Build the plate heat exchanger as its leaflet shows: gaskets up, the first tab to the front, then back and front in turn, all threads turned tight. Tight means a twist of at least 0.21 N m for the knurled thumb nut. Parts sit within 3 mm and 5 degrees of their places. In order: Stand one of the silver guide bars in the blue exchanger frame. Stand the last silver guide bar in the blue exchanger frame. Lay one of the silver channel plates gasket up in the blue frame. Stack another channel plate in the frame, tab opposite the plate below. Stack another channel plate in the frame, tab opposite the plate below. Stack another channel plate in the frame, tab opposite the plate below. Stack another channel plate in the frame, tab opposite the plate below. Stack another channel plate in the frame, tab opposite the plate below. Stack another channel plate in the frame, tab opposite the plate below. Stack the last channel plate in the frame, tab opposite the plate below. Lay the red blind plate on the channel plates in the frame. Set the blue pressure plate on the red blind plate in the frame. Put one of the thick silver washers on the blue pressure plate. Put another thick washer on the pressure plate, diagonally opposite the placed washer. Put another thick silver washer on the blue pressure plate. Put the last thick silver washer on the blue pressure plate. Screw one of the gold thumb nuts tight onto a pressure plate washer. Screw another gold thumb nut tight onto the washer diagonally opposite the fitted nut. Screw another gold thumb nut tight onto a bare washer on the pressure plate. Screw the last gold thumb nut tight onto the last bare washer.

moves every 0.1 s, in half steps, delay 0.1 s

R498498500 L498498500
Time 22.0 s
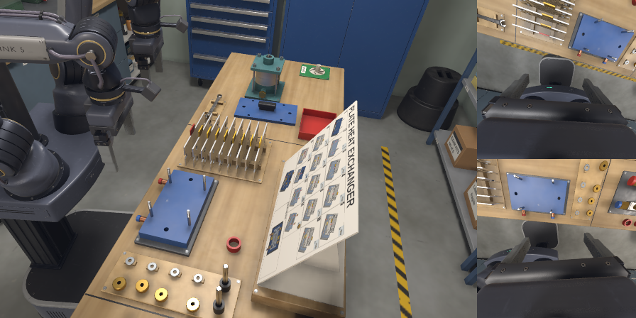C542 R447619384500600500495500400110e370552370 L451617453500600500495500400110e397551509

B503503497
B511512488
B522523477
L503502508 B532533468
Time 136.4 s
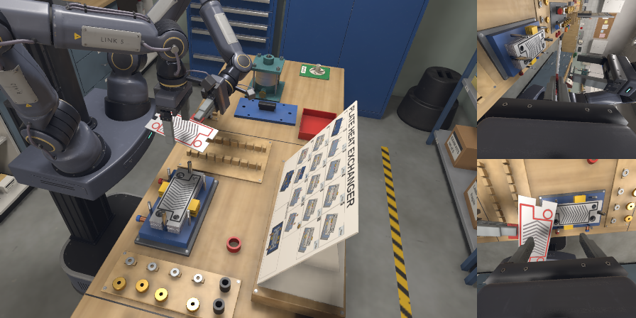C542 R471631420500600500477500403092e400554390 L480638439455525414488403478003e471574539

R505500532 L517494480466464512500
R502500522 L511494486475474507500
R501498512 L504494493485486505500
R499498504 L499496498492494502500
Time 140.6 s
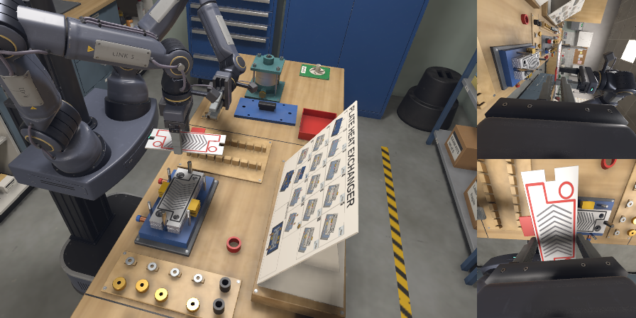C542 R472642420500600500497500400079e405556388 L491639452477518404496402482016e467575552

R493522454500434500500 L568512616563500488500
R493524456500432500500 L571514621563500488500
R491524457500434500500 L571514621563498488500
R493526454499432498500 L572512623565498487500
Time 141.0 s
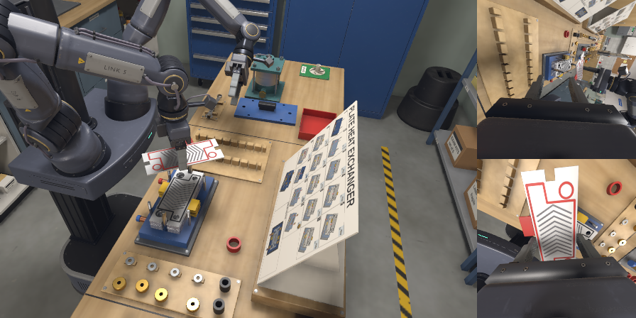C542 R470648409500600500549501413079e403557385 L508642479483564425487423437050e455564547

R494530458499434498500 L569510621565500487500
R493536462498434501500 L570508623565500487500
R494540473498434501500 L570508623565498487500
R497538484500436500500 L570514623563498488500
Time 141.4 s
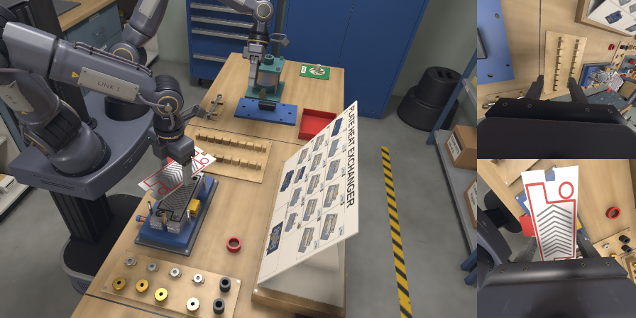C542 R469655401500600500581500441079e403558382 L522644501491590457482456412050e456563544

R498528494500450500500e515516479 L565534614555500488500
R498514499500468500500 L555560594543500491500
R496506501500484500500 L538590566527500494500
R498500501 L520604532
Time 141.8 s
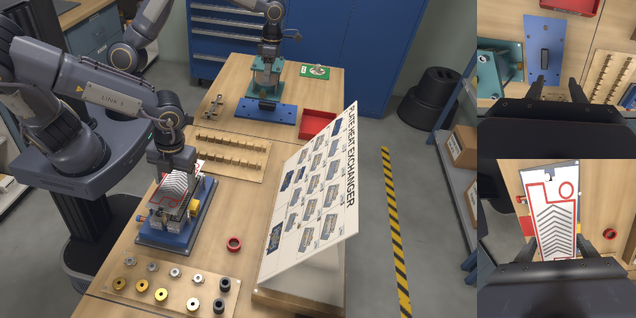C542 R469661399500600500597500474079e406561379 L536651525499600495481495402050e463566539

L506590513504502499500
L501558502
L498528499
hold
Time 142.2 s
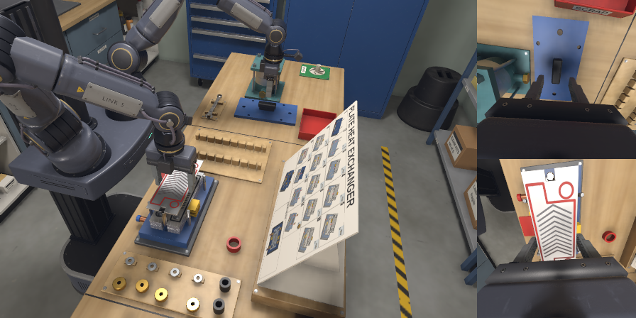C542 R469661399500600500597500476079e406561379 L539669530500600500481500402050e470573538

hold
hold
R500502500502498499500 L496508499
R500506500 L494520500498500501500
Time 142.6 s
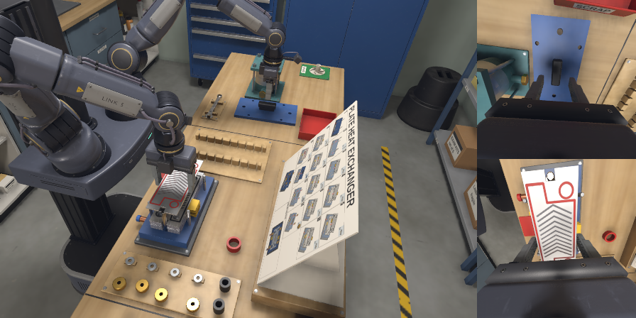C542 R469661399500600500597500476079e406561379 L539670530500600500481500402050e470573538

R498512501 L496536499
R496516501 L498546499
R499526502502500499500 L498552501
R499532502 L498548501
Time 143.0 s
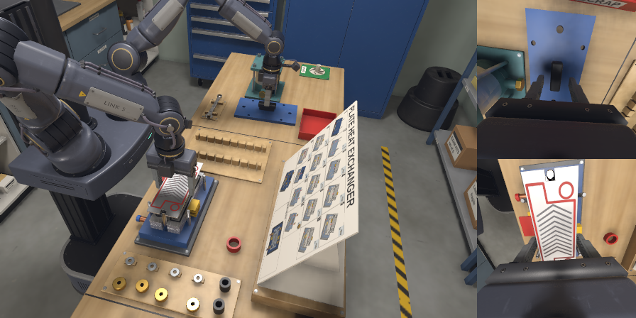C542 R469665399500600501597500477079e407562378 L538678529500600499481499402050e473575538

R498532499 L498536501
R498528499 L498524501
R498520501 L498510501
R499512502
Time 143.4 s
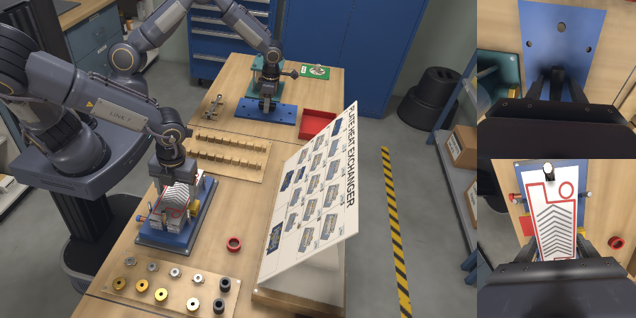C542 R469671399500600501597500477079e411564376 L538686530500600499481499402050e476579538

R498504501
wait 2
R498498499500500500513 L498498499500500500460
L498498501500500500460
R498498501 L498498501500500500460
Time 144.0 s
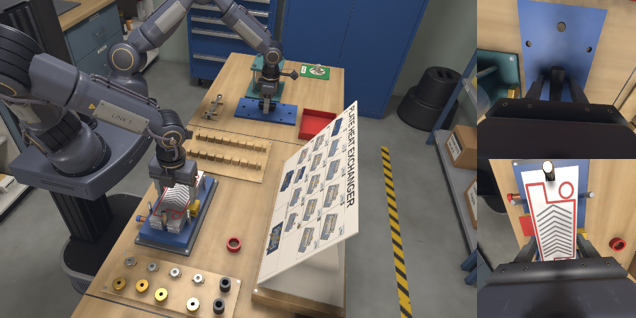C542 R469673399500600501597500477079e412565375 L538686529500600499481499402050e476579538

hold
hold
hold
hold
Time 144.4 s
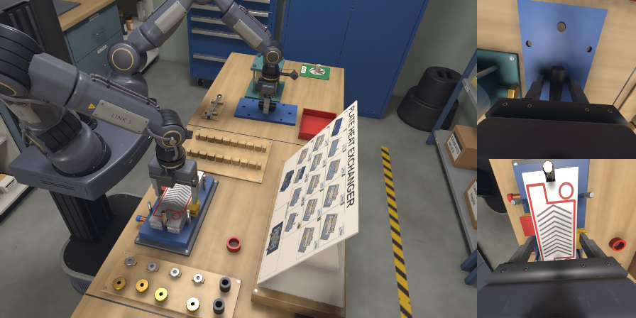C542 R469672399500600501597500477092e412565375 L538686530500600499481499402050e476579538

L498498501500500500460
L498498501500500500471
hold
R498488501 L498488499
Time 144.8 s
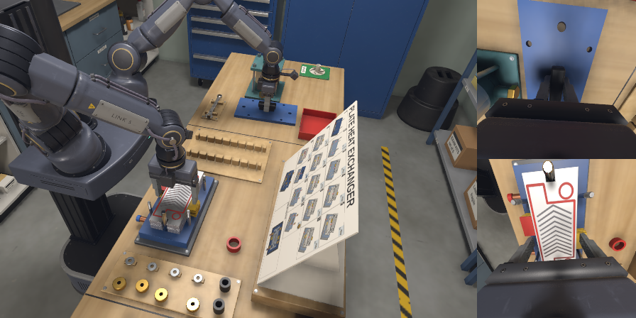C542 R469673399500600501597500477092e412565375 L538686530500600500481499402024e476579538

R498466501 L498472499
R497444497500502500500 L500440500
R494430493500506500500 L500404500
R490438486500516500500 L499378498
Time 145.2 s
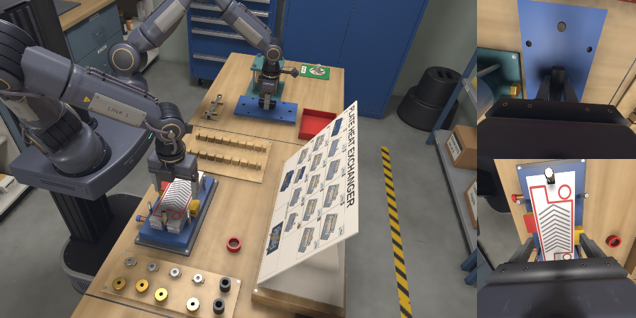C542 R469666399500600501597500477092e408562377 L538681530499600500481499402024e474577538

R482462476500526500500 L499374498
R480486466500534500500 L499382498
R479496463500538500500 L498384499
R477498463500538500460 L492392486499494498500
